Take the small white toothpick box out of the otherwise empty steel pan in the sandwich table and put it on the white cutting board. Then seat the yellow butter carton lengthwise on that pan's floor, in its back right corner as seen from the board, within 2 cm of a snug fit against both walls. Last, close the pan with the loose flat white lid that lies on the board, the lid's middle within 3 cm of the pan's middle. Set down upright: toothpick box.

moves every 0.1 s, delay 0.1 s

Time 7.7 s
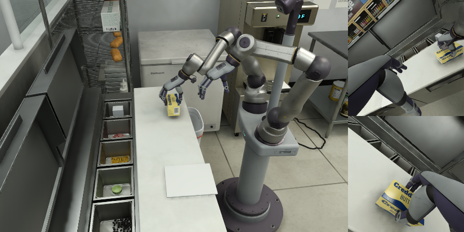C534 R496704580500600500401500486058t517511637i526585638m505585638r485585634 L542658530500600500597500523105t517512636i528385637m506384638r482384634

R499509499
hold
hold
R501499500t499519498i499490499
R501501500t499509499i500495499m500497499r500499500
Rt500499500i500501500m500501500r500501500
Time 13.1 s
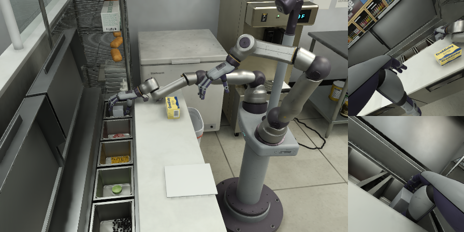C534 R417732602457590490411456486078t516507637i527601638m505603638r484603634 L542658530500600501597500523105t517512636i528385637m506384638r482384634

R499505499500499501500t500488498
Rt500487498
R498504500t500485498
Rt499482497
Rt499491498i500497500m500497500r500498500
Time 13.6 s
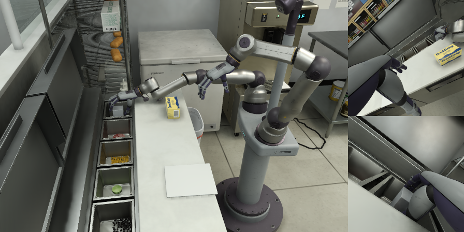C534 R418732602457590490411456486077t517509638i527601638m505603638r484603634 L542658530500600501597500523105t517512636i528385637m506384638r482384634

Rt499496499i500495500m500495500r500495500
Rt499497499
Rt499498499i500495500m500495500r500495500
Rt499499499i500499500m500495500r500495500
Rt499494499m500495500r500495500
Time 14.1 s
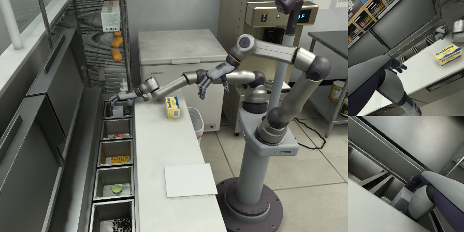C534 R418732602457590490411456486068t517512637i527597638m506597638r484597634 L542658530500600501597500523105t517512636i528385637m506384638r482384634

Ri500501500m500495500r500495500
Rt500501500i500498500m500499500r500496500
Rt500507499i500495500r500499500
Rt500512499i499492500m500498499r500499500
Rt500513498m500496499
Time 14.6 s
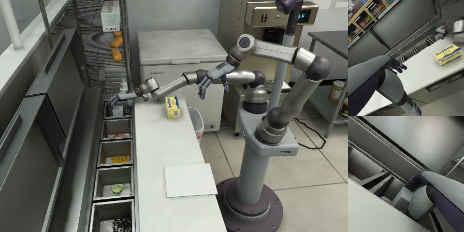C534 R418732602457590490411456486065t517514637i527597638m506594638r484594634 L542658530500600501597500523105t517512636i528385637m506384638r482384634

Ri499491500m500494499
Rt500512499
Rr500498500
Rm500496500
R498502500
R499495500
R501488500500501500500
R502480500t500514498i499492500m500495499
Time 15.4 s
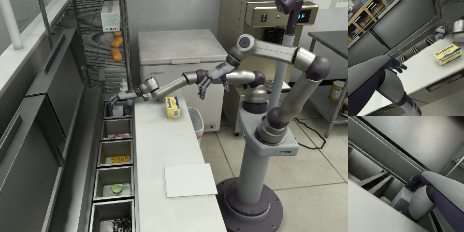C534 R418731602457590490411456486062t517515637i526594638m505592638r484593634 L542658530500600501597500523105t517512636i528385637m506384638r482384634

R503476500
R506472501t500513498i500492500m500494499r500498500
R509469501501500499500
R512464503501500498500
R514461503501500497500
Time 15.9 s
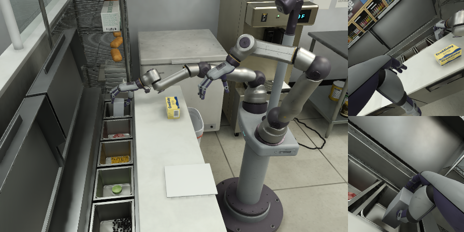C534 R421716603458590491411457486059t516516637i526592638m505591638r485592634 L542658530500600501597500523105t517512636i528385637m505384638r482384634

R516460504501500497500
R518458505501501497500
R522462510501501496500
R526470514501501496500
R531482521501501496500
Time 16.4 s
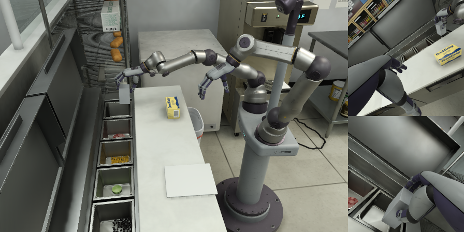C534 R431695607463592492409462486059t516516637i526592638m506591638r485592634 L542658530500600501597500523105t517512636i528385637m506384638r482384634

R536493525501501496500
R539498527501500496500
R540501528501500496500
R539502529501500496500
R539501528500500496500t502514499r500498500
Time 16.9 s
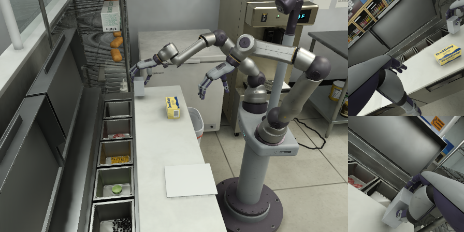C534 R451692621469595495406468487059t516516637i526592638m505591638r485592634 L542658530500600501597500523105t517512636i528385637m506384638r482384634

R539501528500501496500
R538501528501501496500
R536502526501500495500
R533501524501500496500
R526501520501500497500
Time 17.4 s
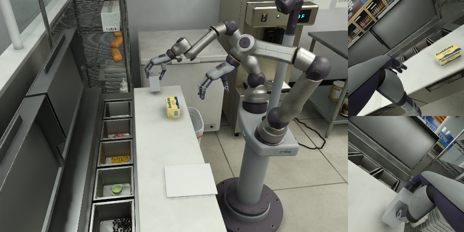C534 R472692635475597496404475487059t517516637i526592638m505591638r485591634 L542658530500600501597500523105t517512636i528385637m506384638r482384634

R518501514500500497500
R510501507
R503501502
hold
hold
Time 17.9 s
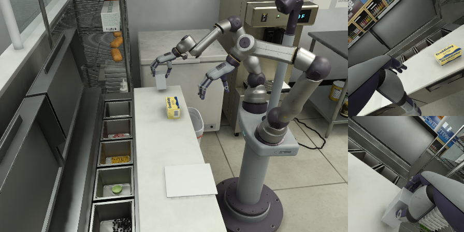C534 R479692640478597496403478487059t517516637i526592638m506591638r485591634 L542658530500600501597500523105t517512636i528385637m506384638r482384634

R500505500498500502500t500514498i500493500m500496500
R501512500496500503500
R502514500497500502500
R501512499498500501500
R501507500
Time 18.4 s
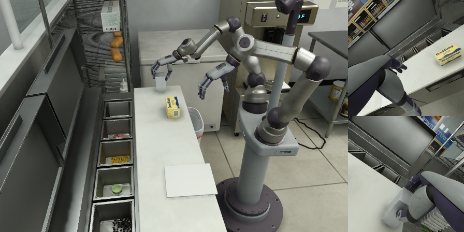C534 R479696640475597493404474488059t517516637i526592638m505591638r485591634 L542658530500600501597500523105t517512636i528385637m506384638r482384634

hold
hold
hold
Rt500506500i500497500m500498500r500499500
Rt501500500i500499500m500501500r500501500
Rt500499500i500501500
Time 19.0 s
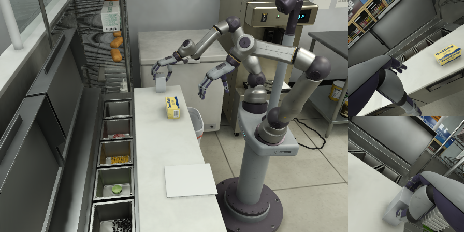C534 R479697640475596492404474489059t517516637i526592638m505591638r485591634 L542658530500600501597500523105t517512636i528385637m505384638r482384634

Rt500499500i500502500m500502500r500502500
Rt500498500i500503500m500503500r500503500
Rt500498500i500503500m500503500r500504500
Rt500489500i501508500m500508500r499508500
Rt500485500i501511500m500511500r499511500
Ri501508500m500508500r499508500
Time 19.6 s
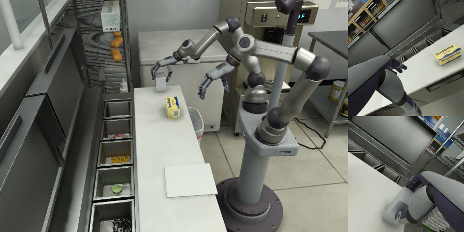C534 R479698640475596492404474488073t517508637i527599638m506598638r484598634 L542658530500600501597500523105t517512636i528385637m506384638r482384634

Rt500494500i500503500
Ri500499500
hold
R500494500
R499485500
R500475498
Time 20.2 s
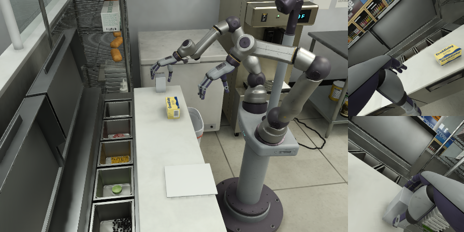C534 R479697640475596492404474488088t517499637i527603638m506603638r483604634 L542658530500600501597500523105t517512636i528385637m506384638r482384634

R502469495
R505473484501500498500
R509485468501500496500
R512495455502500494500
R513500450502501494500
